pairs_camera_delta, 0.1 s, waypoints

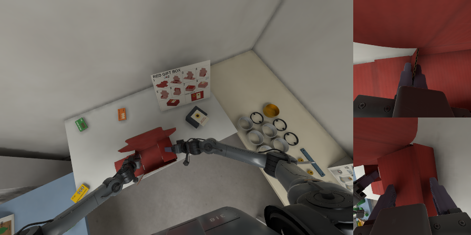R -36 198 861, -66 19 73, 73 -7 68, 66. L -267 261 884, -4 -16 99, 99 -10 2, 6. Base. Camera 966, 0 -36 -93

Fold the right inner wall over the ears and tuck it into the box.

R: position x=-8 y=+5 z=+0 rotation rx=-0.4 ry=+1.4 rz=-1.1 | L: position x=+3 y=+2 z=+2 rotation rx=-0.5 ry=+0.5 rz=+0.6 grip=-6 | base forward=+0 left=+0 turn_left=+0.0
